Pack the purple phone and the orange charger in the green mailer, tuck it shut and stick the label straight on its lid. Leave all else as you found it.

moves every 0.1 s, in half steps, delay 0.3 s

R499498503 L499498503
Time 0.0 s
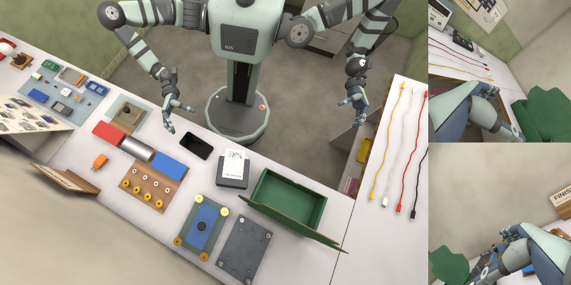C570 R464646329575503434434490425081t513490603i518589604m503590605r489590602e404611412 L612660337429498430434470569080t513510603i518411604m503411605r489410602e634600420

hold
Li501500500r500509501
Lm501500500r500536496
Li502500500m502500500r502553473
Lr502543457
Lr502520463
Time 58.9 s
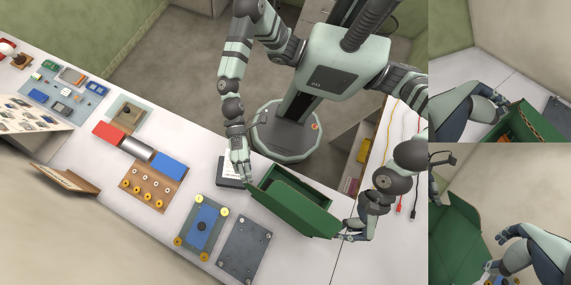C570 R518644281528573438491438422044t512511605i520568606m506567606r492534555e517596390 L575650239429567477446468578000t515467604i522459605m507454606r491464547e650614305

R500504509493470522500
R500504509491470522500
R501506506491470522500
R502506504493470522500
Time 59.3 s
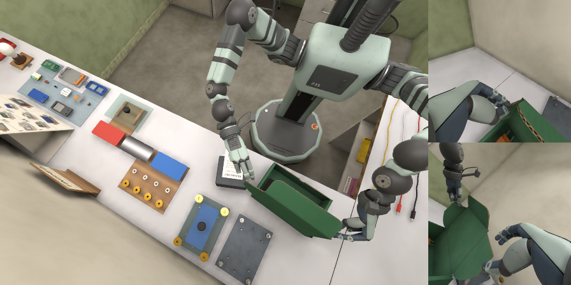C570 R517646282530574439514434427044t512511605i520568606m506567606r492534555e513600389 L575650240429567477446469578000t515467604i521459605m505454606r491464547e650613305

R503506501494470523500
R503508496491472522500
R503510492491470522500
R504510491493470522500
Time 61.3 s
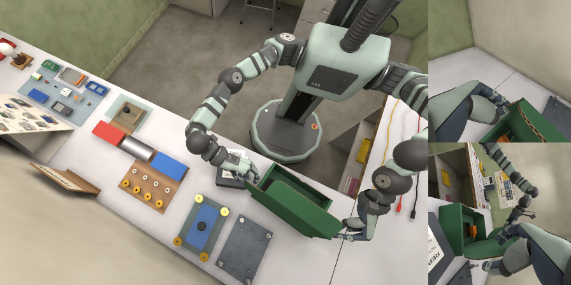C570 R517654278530580447592462494044t512511605i520568606m506567606r492534555e506637361 L575650240429567477446469578000t515467604i522459605m505454606r491464547e650613305

Li493513493
R506498504
Li496512495
hold
hold
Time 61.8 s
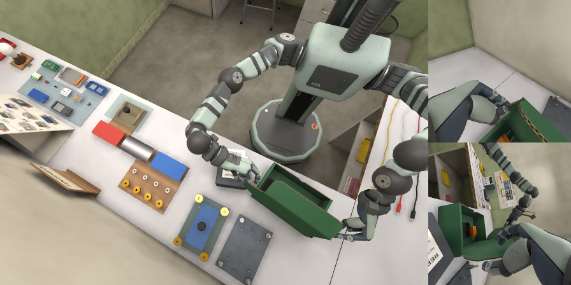C570 R517654278530580447592462494044t512511605i520568606m506567606r492534555e506637361 L575650239429567477446469578000t515467604i520458605m505454606r491464547e650613305

R503498496 Li494513493
R503498492499502498500
R509500487501502497500
R516498483502502499500 Li497511495m499516491
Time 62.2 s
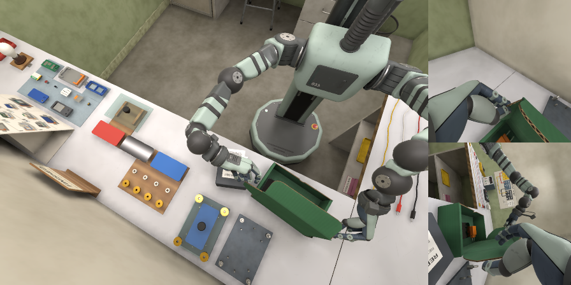C570 R517653277530580447592462494044t512511605i520568606m506567606r492534555e506637361 L575650239429567477446469578000t516468604i522459605m505454606r491464547e650613305

R522498482 Li498510496
R526498485500504500500
R522498491500512500500
R520498499500518500500
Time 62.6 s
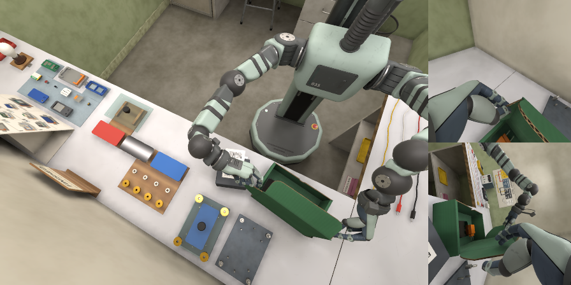C570 R519654273530580448592461493044t512511605i520568606m506567606r492534555e508638358 L575650239429567477446469578000t516467604i518457606m505454606r491464547e650613305

R518496504502520499500
R515498508504524494500e519420524
R509498509504530491500
R505500509504534491500
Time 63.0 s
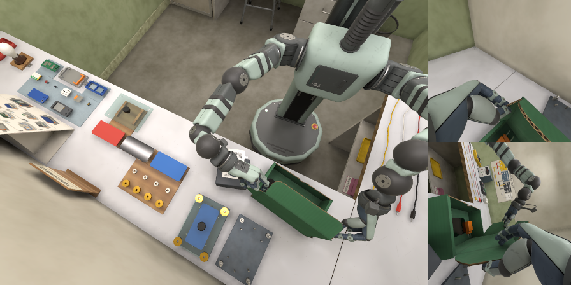C570 R523654272524580446590461482045t512510605i520568606m506567606r492534555e510630359 L575650240429567477446469578000t516467604i519457606m505454606r491464547e650613305

R505500506503534489500t501501499m499500499
R505500506505534488500
R506500504505532488500 L503500501
R507502501503532487500t502501500
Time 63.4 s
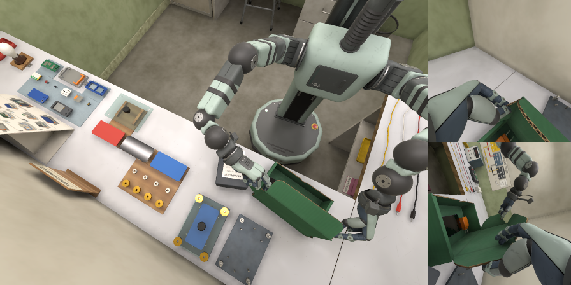C570 R524654273518581444581455461045t511510605i520568606m506569606r492534555e517611366 L575650239429567477446469578000t516467604i519457606m505454606r491464547e650613305

R507502501500534487500m498498500
R507502501500534487500m498497500
R506502499500532487500t503501501
R507502496497532486500
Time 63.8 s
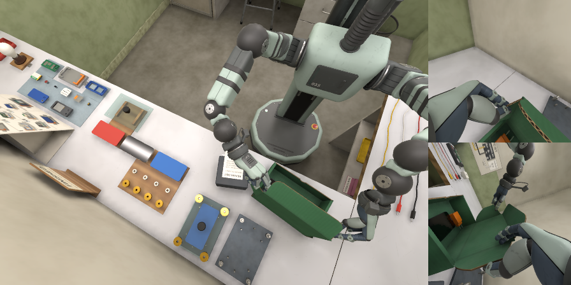C570 R525654273512581443567451445045t511511604i520568606m506569605r492534555e521604369 L575650239429567477446469578000t516467604i519457606m505454606r491464547e650613305

R506504495495534487500t504500501
R507504492495534489500t504500500
R507504492493534490500t505500500m498497500
R507506492493534490500
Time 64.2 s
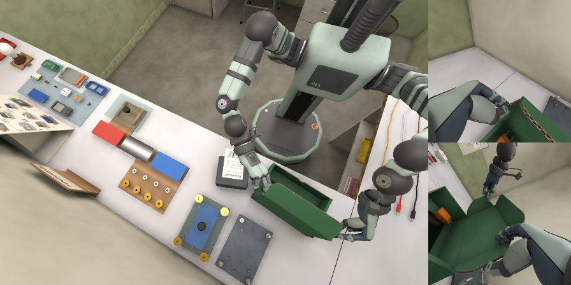C570 R526655272505579439544443430044t511511605i520568606m506568605r492534555e528597373 L575650239429567477446469578000t516467604i519457606m505454606r491464547e650614305

R507506492492534493500 Lt508471483i498511495m499515491
R506506490492534493500
R506504490492534493500
R507504487493536495500m499496499
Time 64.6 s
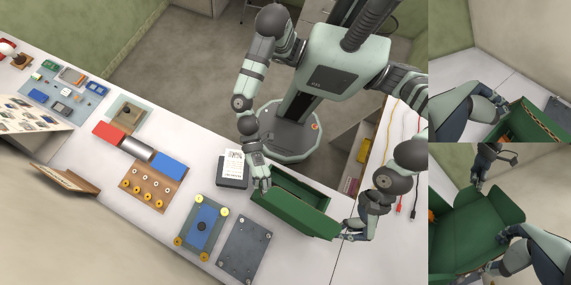C570 R527655271494576435523437425045t512511605i520568606m505568605r492534555e535593373 L575650239429567477446469578000t516468604i519458606m505454606r491464547e650613305

R507504487494536496500
R508504489494534496500
R509504491493534495500t505501500
R509504491494534496500
